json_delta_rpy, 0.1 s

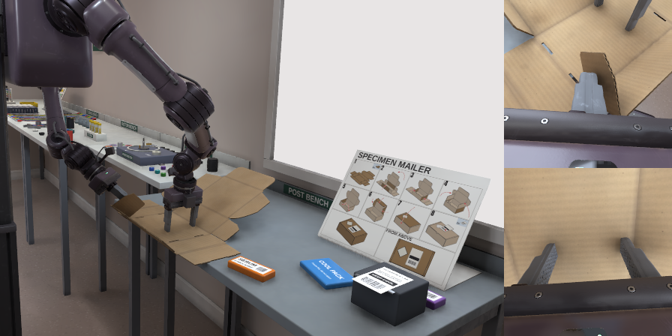R 399 -66 16, 0 15 -99, 100 4 0, 79. L 300 95 64, 58 -53 -62, -69 -72 -3, 0. Base. Camera -266 -1240 505, 61 76 -22, 79 -61 6

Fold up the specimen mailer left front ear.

{"right": {"position": {"x": 0.1, "y": 0.3, "z": 0.0}, "grip": 0.73}, "left": {"position": {"x": -5.9, "y": 14.9, "z": -7.4}, "rotation": {"roll": 0.8, "pitch": -1.2, "yaw": 1.5}}}
